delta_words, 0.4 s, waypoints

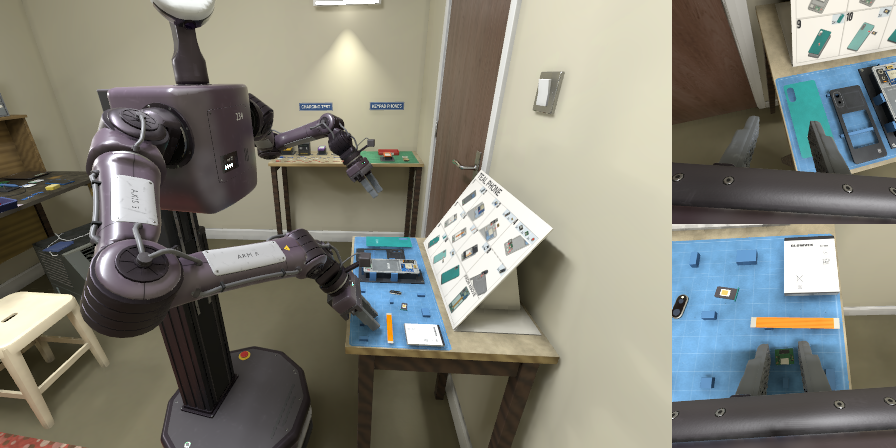R 77 514 583, 62 79 0, -1 0 -100, 28. L 135 368 1062, 59 77 -24, -37 0 -93, 50. Base. Camera 535, -1 42 91, 100 2 0

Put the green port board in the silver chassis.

R right 5 down 6 tipaway 0 L left 1 B500500500
